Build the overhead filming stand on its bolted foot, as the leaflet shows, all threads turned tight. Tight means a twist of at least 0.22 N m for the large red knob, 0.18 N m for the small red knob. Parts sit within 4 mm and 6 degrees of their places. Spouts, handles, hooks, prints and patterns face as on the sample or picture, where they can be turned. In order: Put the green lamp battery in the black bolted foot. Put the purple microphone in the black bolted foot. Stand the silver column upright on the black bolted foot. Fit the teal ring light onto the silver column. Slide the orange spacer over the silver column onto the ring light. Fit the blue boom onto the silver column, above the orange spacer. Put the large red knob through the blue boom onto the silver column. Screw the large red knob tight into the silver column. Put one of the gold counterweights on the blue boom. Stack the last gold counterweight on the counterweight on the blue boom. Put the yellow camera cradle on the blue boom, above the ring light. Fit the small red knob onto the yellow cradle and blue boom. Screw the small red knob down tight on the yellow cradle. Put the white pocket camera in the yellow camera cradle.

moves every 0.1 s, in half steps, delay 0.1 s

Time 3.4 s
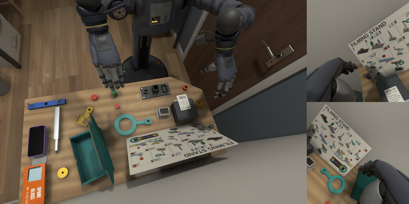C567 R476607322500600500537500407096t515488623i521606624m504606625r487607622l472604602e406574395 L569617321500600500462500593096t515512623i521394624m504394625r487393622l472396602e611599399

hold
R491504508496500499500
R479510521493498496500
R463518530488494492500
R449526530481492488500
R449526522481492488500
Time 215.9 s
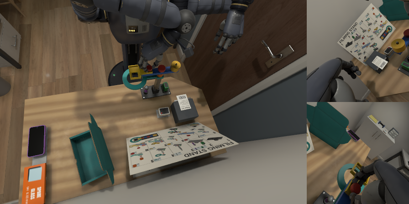C567 R509629343499600500406499465020t515529624i524563625m506564625r490543556l478542551e457563357 L581612368500600500510500599056t515489624i524418626m506418625r490460566l479461560e627610442

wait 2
R498498499500496500500t501507499i499497499m500497499
R500498500500490500500t500502500i500499500m500499500
R499498502500476500500t500499500i500501500m500501500e491482516
R497498501500458500500t500498500i500503500m500503500e484464537
R497498501502430501500t500497500i500504500m500504500e465464531
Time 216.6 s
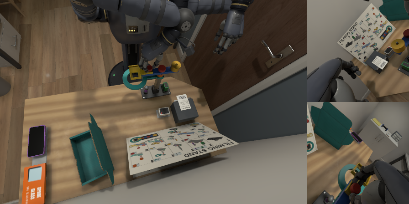C567 R509629343499600499410499456022t515528625i524564626m506565625r490543556l478542551e456561358 L581612368500600500510500599056t515489624i524418626m506418625r490460566l479461560e627610442

R498498499502406501500t500496500i500506500m500505500r500499501l500500501
R498500499502396501500r500498504l500499504
R498502499502396501500r500499503l500499503
R500500500503396499500r500498506l501498505
R500500500503396499500r500499504l500500503
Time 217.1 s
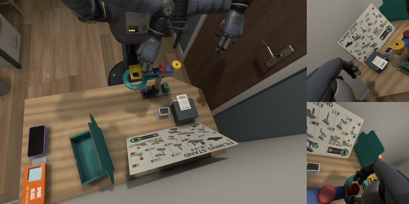C567 R508628343498600500472499404032t515523624i524571626m506570625r490542559l478541554e439558358 L581612368500600500510500599056t515489624i524418626m506418625r490460566l479461560e627610442

R500500500500396500500r500500504l500500503
R498500499500396500500r500500502
R498500499502396501500r500500502l501500501e412572468
R498500499502396501500r500500502l501500501
R500500500502400501500r500500502
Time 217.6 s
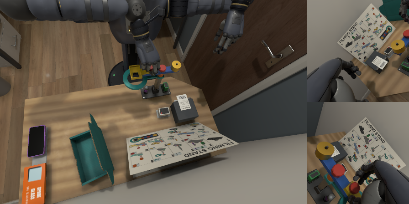C567 R509628343498600499565501424033t515523624i524571626m506570625r490541564l478540558e413574347 L581612368500600500510500599056t515489624i524418626m506418625r490460566l479461560e627610442

R502500501502402501500l500499501e476604455
R503500499502400501500r500499501e505624445
R499502497504398501500
R498502499504396501500l501500501
R501500503502394501500
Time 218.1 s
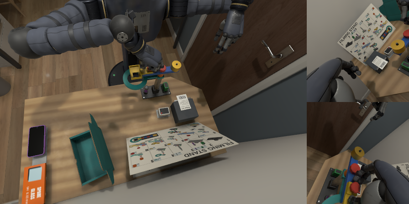C567 R508628343498600500600502508033t515523624i524571626m506570625r490540566l478539559e409601336 L581612368500600500510500599056t515489624i524418626m506418625r490460566l479461560e627610442

R502500501500394500500
R503500499501396498500
R500500500503430499500e560510489
R500500500500472500500
R497500501
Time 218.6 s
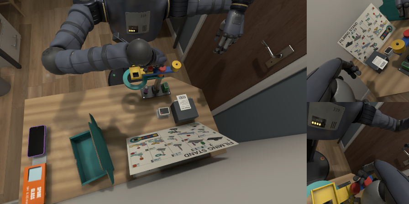C567 R509628343499600501557500582033t515523624i524571626m506570625r490540566l479539560e427611330 L582612368500600500510500599056t515489624i524418626m506418625r490460566l479461560e627610442

hold
hold
hold
hold
R500500500
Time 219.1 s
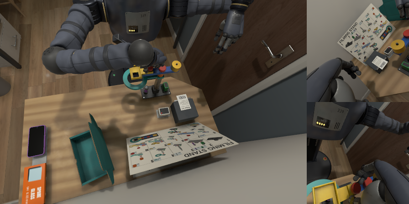C567 R509628343499600500555501584033t515523624i524571626m506570625r490540566l479539560e427610330 L581612368500600500510500599056t515489624i524418626m506418625r490460566l479461560e627610442

hold
hold
R502502501t500503500i500497500m500497500
R503502503501502503500t500505500i500494500m500495500
R501500503t500505500m500495500
R500498500500502500500t500505500i500494500m500495500
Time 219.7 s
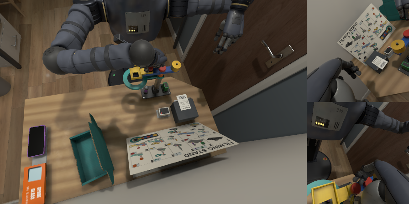C567 R509629344498600500556501583025t515526624i524567626m506567625r490540566l479539560e428610330 L581612368500600500510500599056t515489624i524418626m506418625r490460566l479461560e627610442

Rt500505500i500494500m500495500
R500500500500504500500t499500500i500494500m500499500
R500500500500506500500t500504499i499498499m500498499
R500500500500510500500t501510497i499497498m500496498r500500498l500500498
R500500500500526500500t501515496i499496498m499494498r500500497
